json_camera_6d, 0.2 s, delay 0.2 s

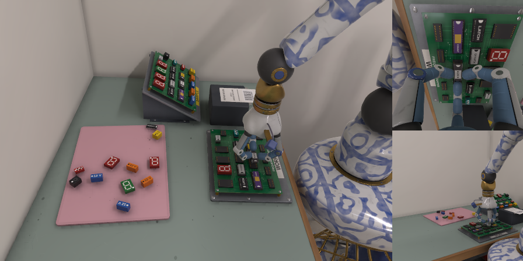R 147 64 806, -6 77 63, -88 -34 33, 19, tips 0 -16 133, 14 10 131, -17 10 132. Base. Camera 594, 6 -77 -63
{"arm": {"position": [0.147, 0.064, 0.806], "rotation": [-0.473, 0.533, -0.702, -0.879, -0.342, 0.333], "gripper": 0.019, "thumb": [0.000, -0.016, 0.133], "index": [0.014, 0.010, 0.131], "middle": [-0.017, 0.010, 0.132]}, "base": [0.000, 0.000, 0.000]}

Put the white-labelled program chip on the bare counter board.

{"arm": {"position": [0.147, 0.066, 0.814], "rotation": [-0.474, 0.539, -0.696, -0.878, -0.343, 0.333], "gripper": 0.005, "thumb": [0.000, -0.013, 0.132], "index": [0.013, 0.007, 0.130], "middle": [-0.017, 0.010, 0.132]}, "base": [0.000, 0.000, 0.000]}
